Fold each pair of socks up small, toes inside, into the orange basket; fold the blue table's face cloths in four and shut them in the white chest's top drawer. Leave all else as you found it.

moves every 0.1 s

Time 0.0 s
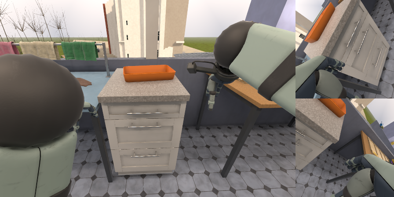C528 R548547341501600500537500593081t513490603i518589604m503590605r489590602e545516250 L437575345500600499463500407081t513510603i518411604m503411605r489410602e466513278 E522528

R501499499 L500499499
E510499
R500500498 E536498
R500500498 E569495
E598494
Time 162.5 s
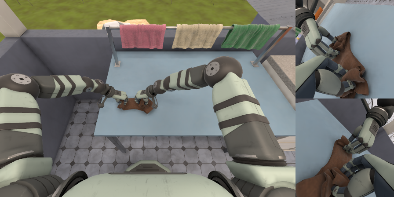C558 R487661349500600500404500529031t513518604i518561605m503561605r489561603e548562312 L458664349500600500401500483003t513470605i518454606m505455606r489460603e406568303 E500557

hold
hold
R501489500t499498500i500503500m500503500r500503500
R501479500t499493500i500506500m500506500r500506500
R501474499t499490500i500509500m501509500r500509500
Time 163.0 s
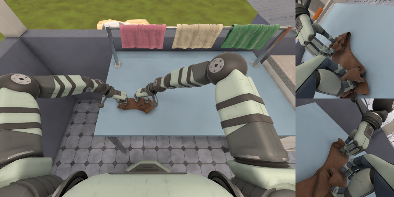C558 R488656349500600500404500529038t512515604i518565605m503565605r489565603e549558311 L458664349500600500401500484003t513470605i518454606m505455605r489460603e406568303 E500557

R503474499500501500500t500488500i500510500m501510500r500510500e506483497
R507474498500505500500t501488500i500511500m500511500r500511499e511480495
R513476496500510500500t501488500i500511500m500511500r500511499e515479494 Li498525487
R522477493500513500500t500489500i500511500m500511500r500511500
R530479490499514500500t500489499i500508500m500511500r500510500
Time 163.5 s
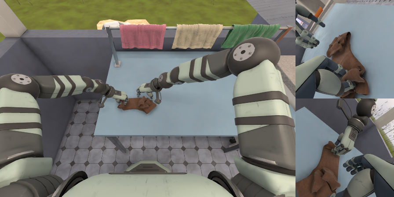C558 R495643347500600500410500543073t513496604i518583605m503582605r489583602e556546308 L458664349500600500401500484003t513470605i518454606m505455605r489460603e406568303 E500557

R534482489499515500500t500491499i500507500m500509500r500509500
R536486489500514500500i500505499m500506500
R536489490500513500500
R535491490500513500500
R534493490500512499500
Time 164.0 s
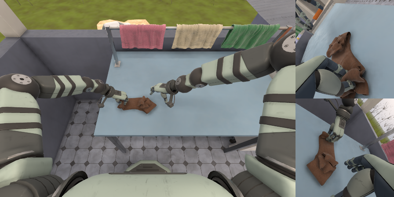C558 R513636341500600500424500565081t513489603i518589604m503590606r489590602e570536301 L458664349500600500401500483003t513470605i518455606m505455605r489460603e406568303 E500557

R534494491500512499500
R534494491500511500500
R534495491500510500500
R532497492500509500500e523498485
R530498493500509500500e522500486
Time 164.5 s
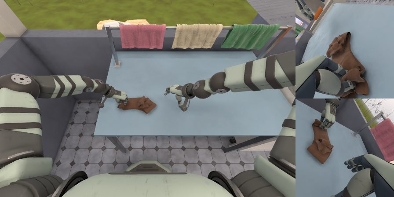C558 R530634337500600500437500578081t513489603i518589604m503590606r489590602e582532292 L458664349500600500401500483003t513470605i518455606m505455605r489460603e406568303 E500557

R526498493499508500500e518500487
R522499494499507499500e514499489
R514500496500504499500e508500494
hold
hold
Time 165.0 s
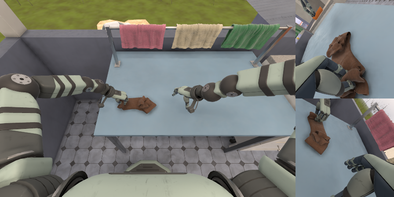C558 R538634335500600500444500583081t513489603i518589604m503590606r489590602e589532287 L458664349500600500401500483003t513470605i518455606m505455605r489460603e405568303 E500557

hold
hold
hold
hold
hold
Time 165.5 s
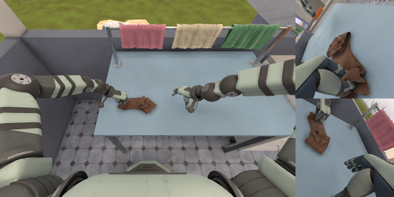C558 R538634335500600500444500583081t513489603i518589604m503590606r489590602e589532287 L458664349500600500401500483003t513470605i518455606m505455605r489460603e405568303 E500557

hold
L500496499500501501500
L501492498500502502500
L503489498499502502500
L503487498499502503500
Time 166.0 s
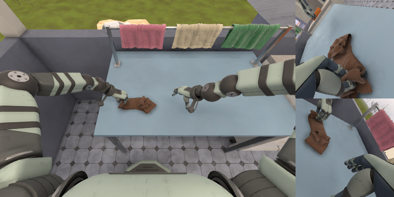C558 R538634335500600500444501583081t513489603i518589604m503590606r489590602e589532287 L458661348498600499401498486003t513470605i518454606m505455605r489460603e406565303 E500557

L505485498500502504500
L506484499500503504500
L508484499499503505500
L510484498499503507500
L514484499499503508500
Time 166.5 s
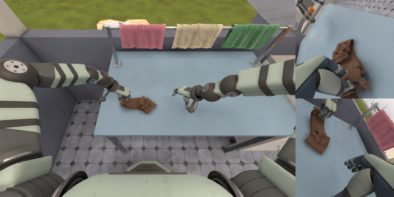C558 R538634335500600500444500583081t513489603i518589604m503590606r489590602e589532287 L462653348488599499401488491003t513470605i518455606m505455605r489461603e411557304 E500557

L515485499499503508500
L517487498500503508500
L518489498500503507500
L519491498500503507500
L521493498499503507500
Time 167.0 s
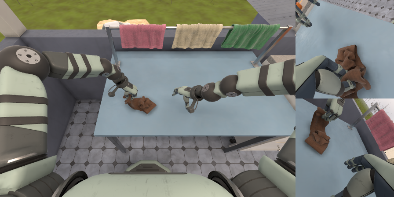C558 R538634335500600500444500583081t513489603i518589604m503590606r489590602e589532287 L471647348474597499404474497003t514470605i518455606m505456605r489461603e423550307 E500557

L522494498500502507500
L522496497500502507500
L521500497500503507500
L521503497500503506500
L520506497500503506500
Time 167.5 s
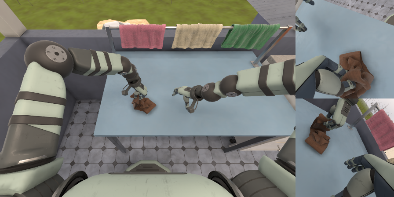C558 R538634335500600500444500583081t513489603i518589604m503590606r489590602e589532287 L482647347462593500407462501002t514470605i517455606m505456605r489461603e438549309 E500557

L520507497500503506500e528510503
L519508497501502506500
L517509497501502505500
L514510497500502504500
L513511497500502504500
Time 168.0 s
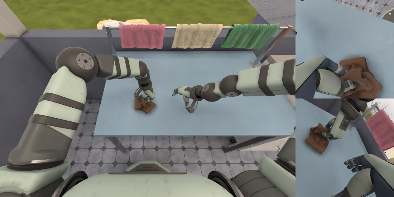C558 R538634335500600500444500583081t513489603i518589604m503590606r489590602e589532287 L491652346454589502412454505002t514470605i517455606m505456605r489461603e452553310 E500557

L513511497500502504500
R499499499 L512510497501502503500
L511509497501503503500
L510508497501503503500
L509508497500503502500
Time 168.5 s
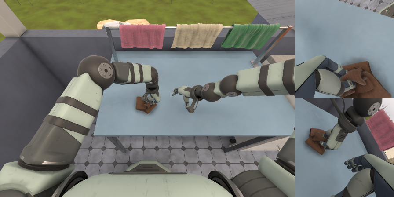C558 R538634335500600500444500583081t513489603i518589604m503590606r489590602e588532287 L498657345449586505415448508002t514470605i517455606m505456605r489461603e462558309 E500557

L508506497500503501500
L504503498
hold
hold
hold
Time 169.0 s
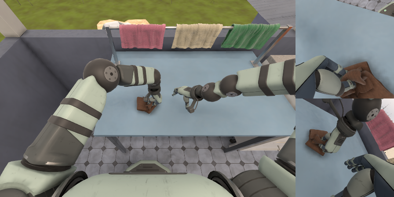C558 R538634335500600500444500583081t513489603i518589604m503590606r489590602e588532287 L500658345448585506415448510002t514470605i517455606m505456605r489461603e465560308 E500557

hold
hold
L498500499
hold
hold
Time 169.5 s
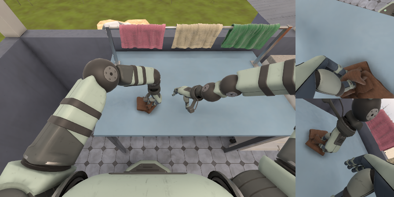C558 R538634335500600500444500583081t513489603i518589604m503590606r489590602e588532287 L499659345448585506415448510002t514470605i517455606m505456605r489461603e465560308 E500557

L498499498
hold
L499499499
hold
L500499499t504463480i498522489m499510495r500499500
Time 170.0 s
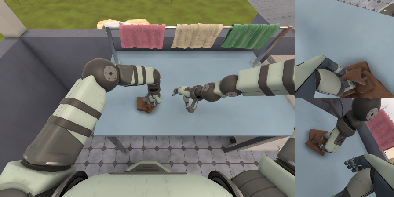C558 R538634335500600500444500583081t513489603i518589604m503590606r489590602e588532287 L499658345448585506415448510002t514470605i517455606m505456605r489461603e465560308 E500557

L502497498t501478491i499509495m499501498r500493500
L504496498t499500498i500494499m500490500r499487500
L506495498500500499500t499510500i500485500m501488500r500483500
L506494498500500498500t499512500i501488499m501487500
L506493498500499497500t499511500i500491499m500492500r501492499
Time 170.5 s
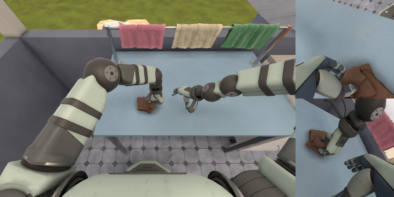C558 R538634335500600500444500583081t513489603i518589604m503590606r489590602e588532287 L502656344450586506414449510024t513479605i518442605m504442605r489443603e466560308 E500557

L506492498500499496500t500504500i500498499m500497500
L505492498499500496500
L504493498499500496500t500499500m500501500r500499500
L503493498500499496500
L501493499500498496500
